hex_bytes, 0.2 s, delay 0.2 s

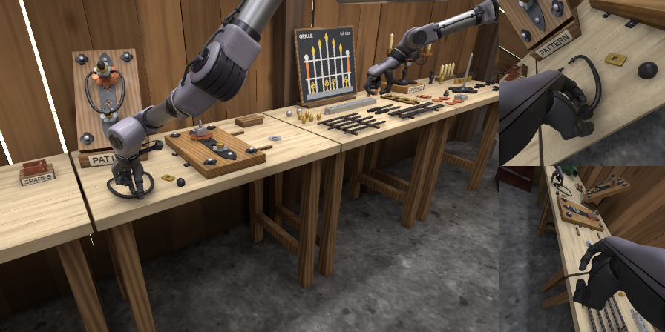R 471 290 1203, 0 100 0, -99 0 12, 7, tips 15 31 109, 22 61 110, 5 44 74, -11 40 66, -27 37 60. L -350 481 846, 9 99 -12, 54 -15 -83, 41, tips 15 -19 124, 23 -75 125, 5 -75 126, -11 -40 66, -27 -38 59. Base. Camera 1323, -1 43 90, 100 3 0

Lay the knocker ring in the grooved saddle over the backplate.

800800800800800800EF1800800800800800800800800800800800800800800800800800800800800800BAA8017E18007FB832800800833800800800800800800800800800800
